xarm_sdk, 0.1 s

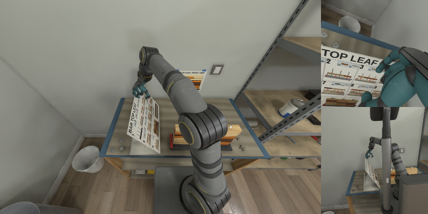R 427 251 337, -26 -24 -94, 46 83 -33, 25, tips 13 13 90, 13 65 92, 5 37 62. Base. Head 0 47. Camera 19 160 713, 68 0 -73, 0 -100 0
arm.set_servo_cartesian([427.1, 251.2, 336.8, -160.4, -5.9, 149.0])
arm.set_gripper_position(268)
arm.move_thumb(13.4, 12.9, 90.4)
arm.move_index(13.3, 65.3, 91.9)
arm.move_middle(5.3, 36.6, 62.0)
base.move(0.0, 0.0, 0.0)
head.move(0.0, 46.9)

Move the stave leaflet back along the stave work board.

arm.set_servo_cartesian([427.1, 251.3, 336.8, -160.4, -5.9, 149.0])
arm.move_thumb(13.3, 12.9, 90.4)
arm.move_index(13.3, 64.5, 91.8)
arm.move_middle(5.3, 36.6, 62.1)
base.move(0.0, 50.9, 0.0)
